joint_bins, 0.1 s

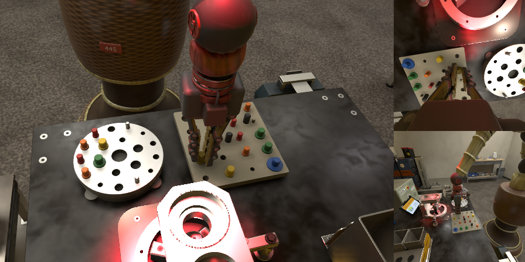R joints -28 25 36 85 0 34 13, 547 277 49, 0 0 -100, 26 -97 0, 12. Torso joints 143. Base. Camera 920 265 547, -65 0 -76, -10 99 8

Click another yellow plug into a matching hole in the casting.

129 123 127 131 128 131 127 1 128 128 128 128
